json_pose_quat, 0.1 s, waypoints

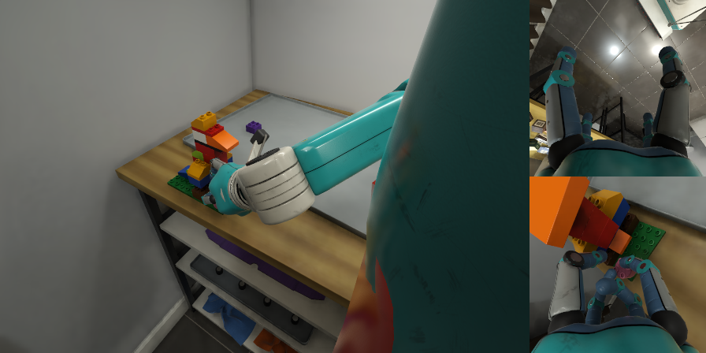R 375 -324 48, 71 -30 -64, -59 24 -77, 0, tips 0 -28 123, 13 0 125, 0 -17 79, -11 0 124. L 99 518 185, 0 0 -100, 0 -100 0, 126, tips 0 73 123, 73 0 123, 0 -73 123, -73 0 123. Base. Head -58 40. Camera 120 -72 376, 41 -65 -64, -85 -53 0
{"right": {"position": [0.375, -0.324, 0.048], "rotation": [0.236, -0.503, 0.752, -0.355], "gripper": 0.000, "thumb": [0.000, -0.028, 0.123], "index": [0.013, 0.000, 0.125], "middle": [0.000, -0.017, 0.079], "ring": [-0.011, 0.000, 0.124]}, "left": {"position": [0.099, 0.518, 0.185], "rotation": [0.001, -1.000, 0.000, 0.000], "gripper": 0.126, "thumb": [0.000, 0.073, 0.123], "index": [0.073, 0.000, 0.123], "middle": [0.000, -0.073, 0.123], "ring": [-0.073, 0.000, 0.123]}, "base": [0.000, 0.000, 0.000], "head": [-1.011, 0.697]}

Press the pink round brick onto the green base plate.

{"right": {"rotation": [0.236, -0.502, 0.754, -0.351], "thumb": [0.000, -0.029, 0.123], "index": [0.009, 0.000, 0.124], "ring": [-0.010, 0.000, 0.124]}, "left": {"position": [0.098, 0.518, 0.185]}, "head": [-1.001, 0.693]}
